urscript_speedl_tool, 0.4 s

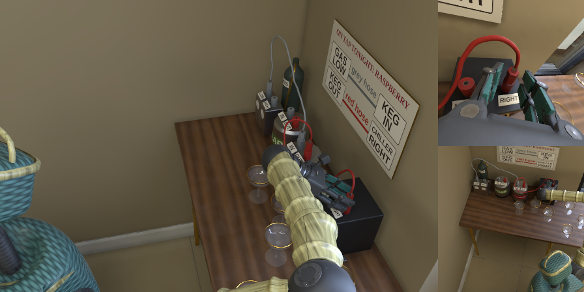R 351 913 815, 85 52 -12, -14 0 -99, 42. Base. Camera 1139, 0 66 75, 100 0 0

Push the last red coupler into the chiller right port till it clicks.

speedl(in_tool([-0.040, -0.002, -0.067, 0.00, 0.00, 0.00]), a=5)
rq_move(160)
set_base([0.000, 0.000, 0.000])
